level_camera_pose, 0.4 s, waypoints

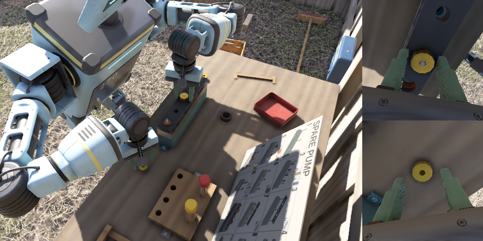R -131 739 444, 0 100 0, -86 0 -50, 48. L 4 657 656, 0 100 -1, -96 0 30, 38. Base. Camera 784, -1 77 64, 100 1 0
R467685361500600500414500450048 L501664414500600499404500530038 B500500500

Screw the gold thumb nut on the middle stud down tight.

L501664414500600499405500469038
